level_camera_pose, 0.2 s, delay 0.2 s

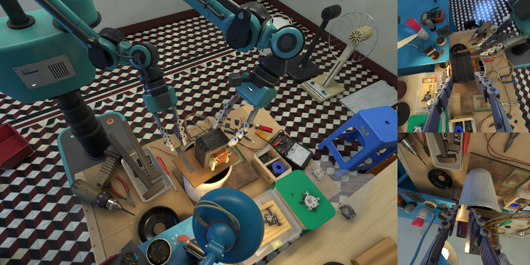R -42 565 351, 33 77 -55, 86 0 52, 28. L 100 487 340, -41 85 -33, -57 4 82, 54. Camera 828, 4 82 56, 100 -5 0
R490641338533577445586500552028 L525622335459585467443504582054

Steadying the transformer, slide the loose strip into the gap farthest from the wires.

R490644336534577445585500553028 L525623335459585468443504582051
